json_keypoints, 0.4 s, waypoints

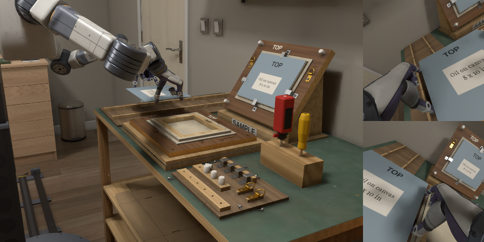R 530 -167 120, 1 17 -99, 100 -2 1, 64, tips 16 -8 122, 16 97 126, 7 43 75, -10 40 66, -21 39 60. L 535 97 121, 0 -17 -98, -100 2 0, 69, tips 12 8 122, 15 -109 123, 7 -43 75, -10 -40 66, -22 -39 60. Base. Camera -102 -1489 493, 44 85 -30, 89 -46 0
{"right": {"points": [528.8, -187.5, 238.1, 488.2, -166.1, 119.6, 571.9, -168.1, 120.2], "thumb": [15.9, -8.5, 122.2], "index": [15.7, 97.4, 126.0], "middle": [6.6, 43.2, 74.5], "ring": [-10.0, 40.2, 66.0], "little": [-21.4, 38.9, 59.7]}, "left": {"points": [535.1, 117.9, 238.8, 490.0, 97.9, 120.6, 579.2, 96.4, 120.6], "thumb": [11.9, 8.3, 122.3], "index": [15.2, -108.5, 122.5], "middle": [6.6, -43.3, 74.6], "ring": [-10.1, -40.3, 66.1], "little": [-21.7, -39.4, 59.7]}, "base": [0.0, 0.0, 0.000]}

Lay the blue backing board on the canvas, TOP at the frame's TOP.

{"right": {"points": [528.2, -186.2, 237.9, 487.7, -164.5, 119.6, 570.7, -165.9, 120.0], "thumb": [18.7, -8.1, 122.4], "index": [18.0, 96.6, 126.5], "middle": [6.6, 43.2, 74.4], "ring": [-10.0, 40.2, 66.1], "little": [-20.7, 39.0, 59.2]}, "left": {"points": [534.6, 115.3, 239.0, 489.7, 95.2, 120.8, 578.7, 93.5, 120.8], "thumb": [17.9, 8.3, 122.3], "index": [17.3, -111.3, 120.6], "middle": [6.6, -43.3, 74.5], "ring": [-10.1, -40.4, 65.5], "little": [-21.5, -39.4, 59.7]}, "base": [-1.1, -13.6, 0.002]}
